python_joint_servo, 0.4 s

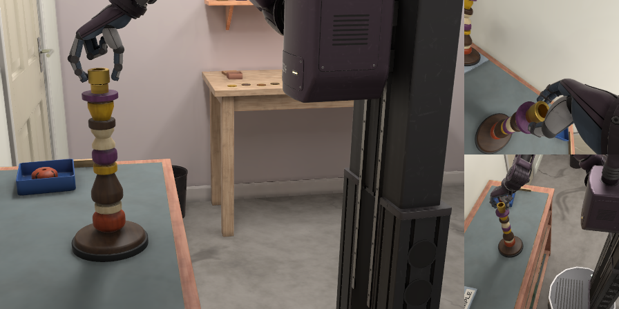R joints 135 9 -122 110 -92 65 -71, 471 32 1190, 0 0 -100, 98 -19 0, 38, tips 12 13 104, 20 64 105, 4 63 105, -8 34 49, -18 34 44. Torso joints 771. Base. Camera 477 1033 1359, -22 -93 -30, -97 23 0
arm.servo_j([2.351, 0.149, -2.137, 1.928, -1.597, 1.128, -1.245])
arm.gripper.move(0.038)
arm.move_thumb(0.012, 0.013, 0.104)
arm.move_index(0.020, 0.064, 0.105)
arm.move_middle(0.004, 0.063, 0.105)
arm.move_ring(-0.008, 0.034, 0.049)
arm.move_little(-0.018, 0.034, 0.044)
torso.move(0.771)
base.move(0.000, 0.000, 0.000)

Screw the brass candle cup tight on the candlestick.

arm.servo_j([2.191, 0.452, -2.022, 1.952, -1.594, 0.773, -2.259])
arm.gripper.move(0.039)
arm.move_index(0.020, 0.065, 0.105)
arm.move_middle(0.005, 0.065, 0.105)
arm.move_ring(-0.008, 0.033, 0.053)
arm.move_little(-0.018, 0.032, 0.049)
torso.move(0.770)
